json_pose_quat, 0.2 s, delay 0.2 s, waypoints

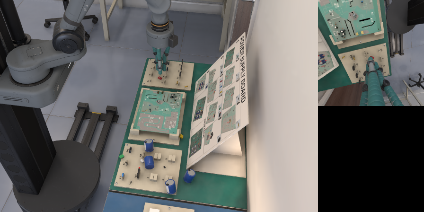R 504 180 863, 2 0 -100, -87 -49 -2, 13. Base. Camera 655 -861 1775, -10 67 -73, 99 15 0
{"arm": {"position": [0.504, 0.180, 0.863], "rotation": [0.006, -0.863, 0.506, -0.008], "gripper": 0.013}, "base": [0.000, 0.000, 0.000]}

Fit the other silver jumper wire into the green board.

{"arm": {"position": [0.513, 0.222, 0.864], "rotation": [0.021, -0.863, 0.505, -0.017]}, "base": [0.000, -0.001, 0.000]}
